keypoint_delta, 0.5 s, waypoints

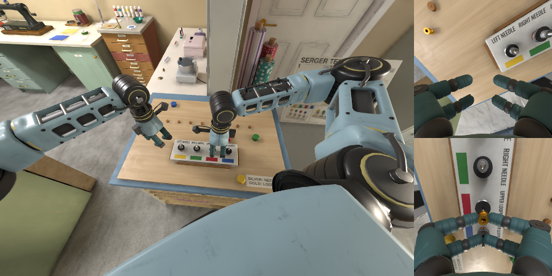R 42 485 276, 0 100 0, 9 0 100, 10, tips 19 -12 109, 19 13 109, -19 8 106, -19 -8 106. L -190 444 289, 0 100 0, 81 0 -58, 28, tips 19 22 109, 19 -22 109, -19 -22 109, -19 22 109. Base. Head -27 56. Camera 562, 0 83 56, 100 0 0

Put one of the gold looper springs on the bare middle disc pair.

R500524500501500510499500490t500503499i500495497m500501500r500499500 L501500498501500499494499505t500500500i500500500m500500500r500500500 E502500
